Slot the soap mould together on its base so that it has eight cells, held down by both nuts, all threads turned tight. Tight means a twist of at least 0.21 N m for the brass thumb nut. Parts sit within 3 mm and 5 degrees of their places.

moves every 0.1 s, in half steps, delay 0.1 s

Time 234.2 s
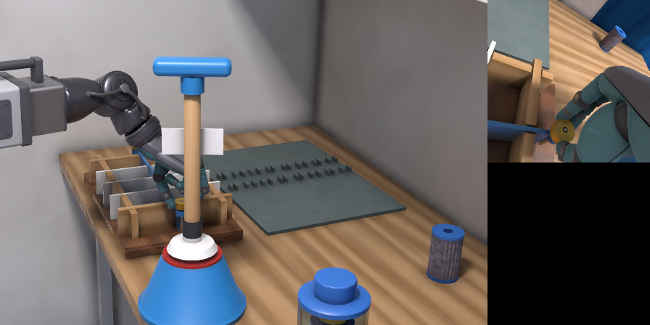C522 R480653575501600502600499497017t509531621i524562623m506563622r492528564l483531556e431602556

Rt518528487
hold
Rt515526489i498486496m499490496
Rt508512496i499494498m499496498r500500499
Rt499500500i499500500m500501500r500500501l501500500
Rt500499500i499501500r499500500l500500499
Rm501501500r500500499l499500500
Rt501500500i500501500m500501500r500500499l500500501
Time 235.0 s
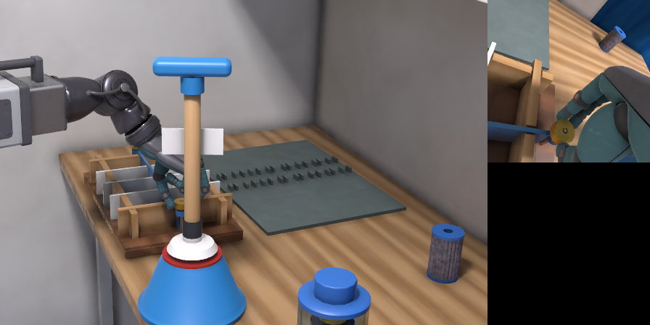C522 R480653576501600502600499497021t508528622i524564623m506565622r492528564l482531556e431602556

Rt501499500i500502500m500502500l500500501
Rt503495500i500507500m500506500r500500502l501500502
Rt506491500i500511500m500510501r500501505l501499506
Rt506494500i500508500m500508501r500501505l500500510
Rt504498500i500503499r499503507l500500508
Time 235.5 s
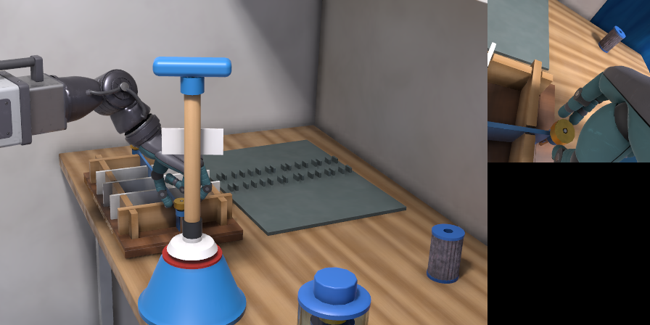C522 R480653576501600502600499497035t512522622i524572624m506572622r492529568l483531559e431602556

Rm500500501r499502507l500501508
Rm500499500r500501506
Rl500502505
Rr500500502l500501502
